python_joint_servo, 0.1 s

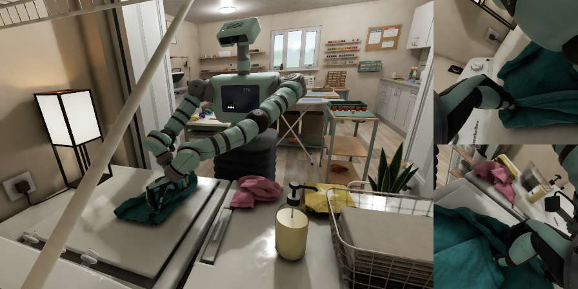R joints 36 28 -22 90 94 -101 -10, 478 -129 30, -1 -5 -100, 24 97 -5, 28, tips 13 18 105, 18 60 105, 4 59 105. L joints 77 -2 -63 28 87 -39 -24, 615 -132 45, 29 -1 -96, -39 91 -12, 0, tips 14 -34 106, 19 -44 106, 4 -40 105. Torso joints 342. Base. Camera 1065 296 470, -86 -38 -35, -38 92 -6
right.servo_j([0.628, 0.483, -0.391, 1.577, 1.640, -1.763, -0.175])
right.gripper.move(0.028)
right.move_thumb(0.013, 0.018, 0.105)
right.move_index(0.018, 0.060, 0.105)
right.move_middle(0.004, 0.059, 0.105)
left.servo_j([1.346, -0.029, -1.093, 0.490, 1.522, -0.686, -0.420])
left.gripper.move(0.000)
left.move_thumb(0.014, -0.034, 0.106)
left.move_index(0.019, -0.044, 0.106)
left.move_middle(0.004, -0.040, 0.105)
torso.move(0.342)
base.move(0.000, 0.000, 0.000)

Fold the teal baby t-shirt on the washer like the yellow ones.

right.servo_j([0.628, 0.482, -0.391, 1.577, 1.639, -1.763, -0.176])
right.gripper.move(0.022)
right.move_thumb(0.013, 0.024, 0.104)
right.move_index(0.018, 0.056, 0.105)
right.move_middle(0.003, 0.055, 0.105)
left.servo_j([1.347, -0.030, -1.093, 0.488, 1.523, -0.686, -0.421])
left.move_thumb(0.016, -0.065, 0.093)
left.move_index(0.016, -0.027, 0.098)
left.move_middle(0.004, -0.032, 0.101)
